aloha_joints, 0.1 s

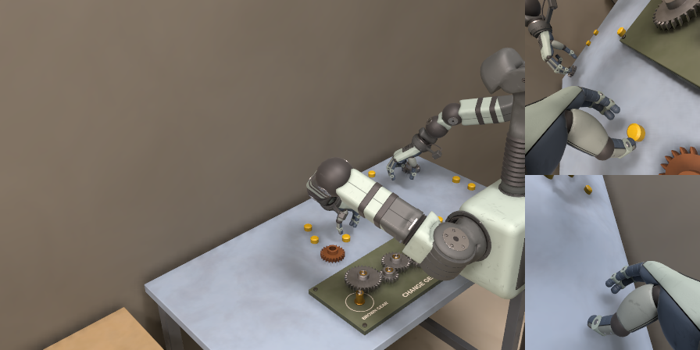R joints 112 51 53 86 32 -17 -87, 580 -259 67, 0 1 -100, 74 67 1, 45, tips 13 10 104, 20 68 106, 5 68 106, -8 34 55. L joints 116 16 31 85 -3 -34 -86, 528 50 47, 0 0 -100, -3 100 0, 39, tips 13 -13 104, 20 -65 105, 6 -65 105, -8 -34 55. Torso joints 729. Base. Camera -586 1197 1209, 68 -52 -52, -63 -77 -6
[2.023, 0.281, 0.541, 1.477, -0.058, -0.601, -1.502, 0.48, 0.013, -0.013, 0.104, 0.020, -0.065, 0.105, 0.006, -0.065, 0.105, -0.008, -0.034, 0.055, 1.950, 0.882, 0.925, 1.509, 0.555, -0.293, -1.521, 0.56, 0.013, 0.010, 0.104, 0.020, 0.068, 0.106, 0.005, 0.068, 0.106, -0.008, 0.034, 0.055, 0.729, 0.000, 0.000, 0.000]

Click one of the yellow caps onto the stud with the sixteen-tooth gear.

[2.022, 0.282, 0.541, 1.476, -0.058, -0.601, -1.502, 0.48, 0.013, -0.013, 0.104, 0.020, -0.064, 0.105, 0.006, -0.065, 0.105, -0.008, -0.034, 0.055, 1.922, 0.859, 0.896, 1.309, 0.544, -0.400, -1.566, 0.57, 0.012, 0.010, 0.105, 0.020, 0.068, 0.106, 0.005, 0.068, 0.106, -0.008, 0.034, 0.055, 0.729, 0.000, 0.000, 0.000]
